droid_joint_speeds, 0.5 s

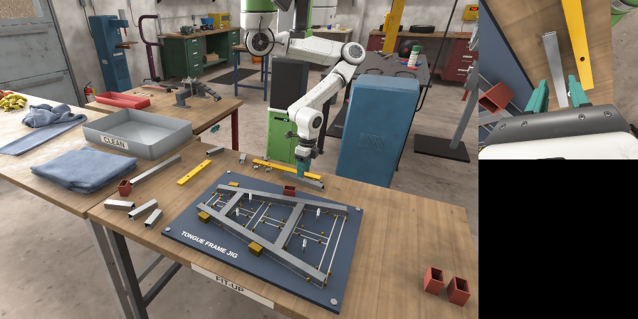R joints -121 84 139 136 134 64 70, 455 267 59, 0 -1 -100, -99 15 0, 40. Torso joints 540. Base. Camera 1398 492 658, -76 -42 -50, -47 88 -1

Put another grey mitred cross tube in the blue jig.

[-0.02, -0.13, 0.05, -0.13, 0.09, -0.01, 0.05, 0.57, 0.001, 0.000, 0.000, 0.000]
